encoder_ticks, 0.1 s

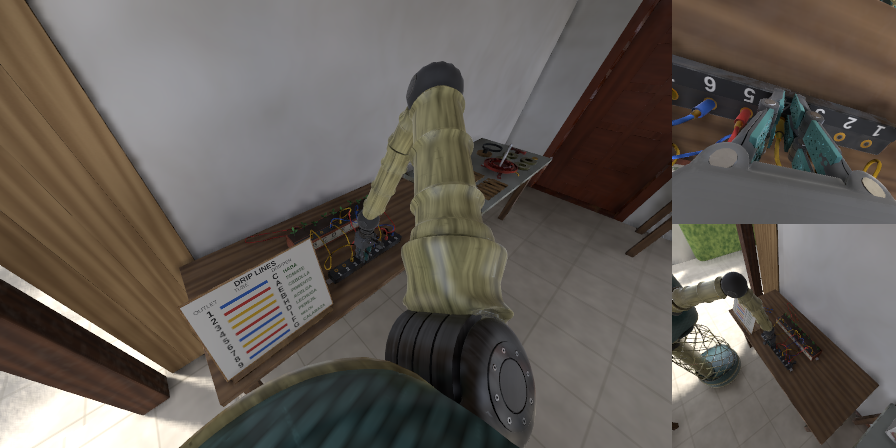R joints 130 48 -19 109 -60 -12 17, 498 -630 54, 4 -1 -100, 14 99 0, 12. Torso joints 802. Base. Head -45 42. Camera 107 -58 858, 53 -53 -66, -71 -70 0
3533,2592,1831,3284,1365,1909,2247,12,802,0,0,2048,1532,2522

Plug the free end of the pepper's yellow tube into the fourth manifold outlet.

3533,2595,1832,3286,1363,1908,2241,22,801,0,0,2048,1533,2522
